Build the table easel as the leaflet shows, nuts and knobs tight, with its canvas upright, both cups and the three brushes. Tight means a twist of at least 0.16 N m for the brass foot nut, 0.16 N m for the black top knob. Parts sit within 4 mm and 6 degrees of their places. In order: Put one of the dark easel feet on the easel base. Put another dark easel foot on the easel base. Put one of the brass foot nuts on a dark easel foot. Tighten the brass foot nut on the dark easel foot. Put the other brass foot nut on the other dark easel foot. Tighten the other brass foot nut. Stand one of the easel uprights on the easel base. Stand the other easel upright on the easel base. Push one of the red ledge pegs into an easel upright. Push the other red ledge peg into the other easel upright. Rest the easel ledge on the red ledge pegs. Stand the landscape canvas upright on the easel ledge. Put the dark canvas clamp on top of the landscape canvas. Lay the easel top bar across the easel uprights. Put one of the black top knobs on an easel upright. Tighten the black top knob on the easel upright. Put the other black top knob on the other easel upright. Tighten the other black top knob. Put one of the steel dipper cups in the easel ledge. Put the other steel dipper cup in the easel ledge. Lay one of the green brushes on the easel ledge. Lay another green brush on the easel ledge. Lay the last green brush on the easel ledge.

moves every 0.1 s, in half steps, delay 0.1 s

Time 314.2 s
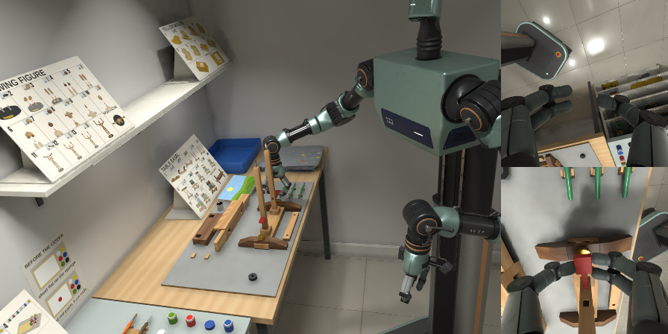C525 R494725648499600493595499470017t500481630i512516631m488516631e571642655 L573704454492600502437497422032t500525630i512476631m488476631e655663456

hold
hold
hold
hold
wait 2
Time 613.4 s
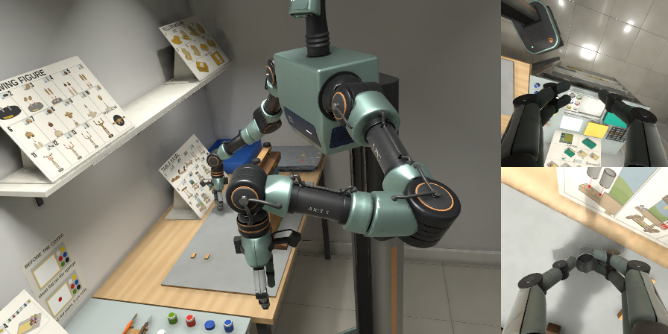C525 R426739663489599498478500598021t500481644i512519645m488519646e495636644 L483644406500600499495499400040t500529645i512471647m488472646e560608403

Ri500485495m500484494
Rt500517493i500486495m500486495
Rt500512496i500491497m500490497
Rt500509497i500493498m500492498
hold
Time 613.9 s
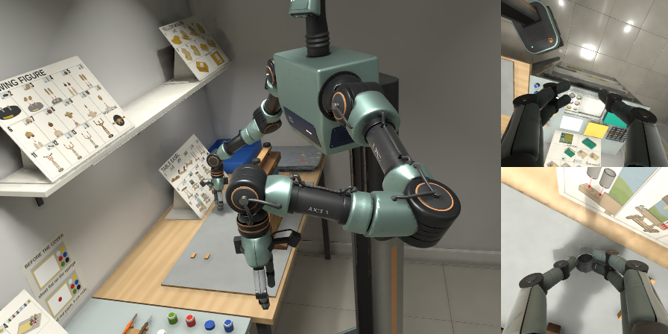C525 R426739663489599498478500598020t500481644i512518646m488518646e495636644 L483644406500600499495499400040t500529645i512471647m488472646e560608403

Rt500509497i500494498m500493498
R502486499t500508497
R502462499
R501440491499496498500m500494498
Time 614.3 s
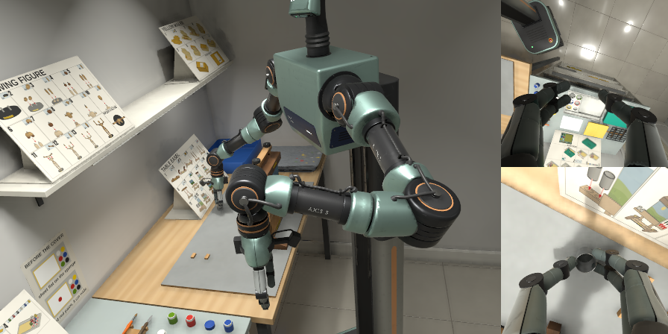C525 R426735663489599498478499598021t500481644i512519646m488518646e497634646 L483644406500600499495499400040t500529645i512471647m488472646e560608403

R498424475497490497500t500508498
R492424451496484495500
R487430429494476492500t500510497i500493498m500492498
R484438418494472492500t500511496i500492498m500491497
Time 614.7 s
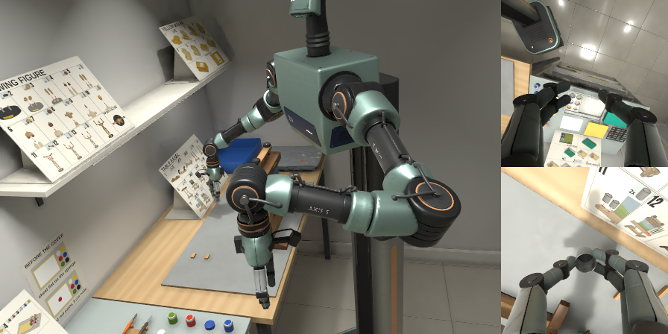C525 R424722656492600496470502595021t500480645i512519646m488518646e500628653 L483644406500600499495499400040t500529645i512471647m488472646e560608403

R482438414494470492500
R487440414494470492500
R491440414492470492500t500510496m500492497
R499438416492474492500
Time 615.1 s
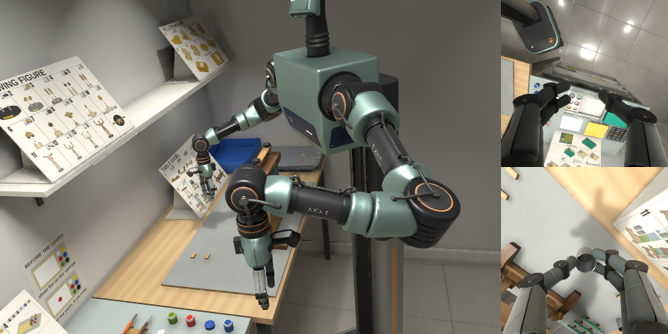C525 R421709637500600491450508586020t500481645i512519646m488518646e497627653 L483644406500600499495499400040t500529645i512471647m488472646e559608403

R506436417495478493500t500509497i500493498
R517434419496480495500
R528436423497484499500
R537438425498488501500
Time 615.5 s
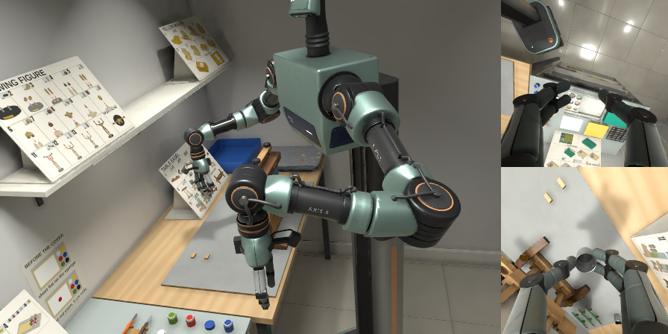C525 R424694618505599489436512576020t500481645i512519646m488518646e495627652 L483644406500600499495499400040t500529645i512471647m488472646e560608403

R548438425496490502500
R557448430496492502500
R566462430499492503500
R573484432500494504500
